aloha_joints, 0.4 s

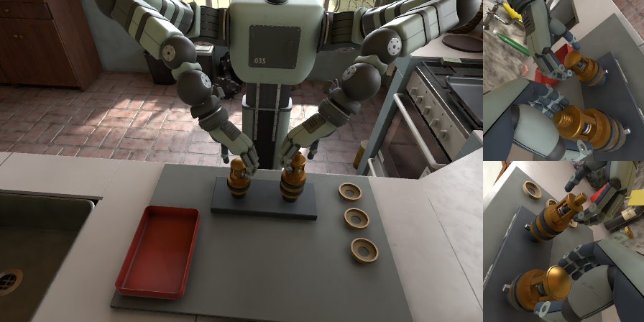R joints 124 34 55 104 31 -18 -75, 503 -70 133, 0 0 -100, 43 90 0, 52, tips 13 7 104, 18 72 105, 3 72 105, -10 72 102. L joints 126 35 59 104 34 -20 -74, 501 63 162, 0 0 -100, -43 90 0, 52, tips 13 -7 105, 18 -71 105, 4 -72 105, -10 -72 102. Torso joints 781. Base. Camera 994 -29 610, -73 -5 -69, -8 100 1
[2.197, 0.604, 1.036, 1.810, 0.601, -0.355, -1.284, 0.64, 0.013, -0.007, 0.105, 0.018, -0.071, 0.105, 0.004, -0.072, 0.105, -0.010, -0.072, 0.102, 2.170, 0.602, 0.964, 1.821, 0.534, -0.312, -1.304, 0.64, 0.013, 0.007, 0.104, 0.018, 0.072, 0.105, 0.003, 0.072, 0.105, -0.010, 0.072, 0.102, 0.781, 0.000, 0.000, 0.000]

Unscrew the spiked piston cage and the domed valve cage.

[2.147, 0.607, 1.008, 1.830, 0.561, -0.293, -1.305, 0.39, 0.013, -0.020, 0.105, 0.018, -0.060, 0.105, 0.004, -0.060, 0.105, -0.010, -0.061, 0.102, 2.120, 0.600, 0.939, 1.831, 0.496, -0.258, -1.326, 0.37, 0.013, 0.020, 0.104, 0.018, 0.059, 0.105, 0.003, 0.060, 0.105, -0.010, 0.060, 0.102, 0.781, 0.000, 0.000, 0.000]
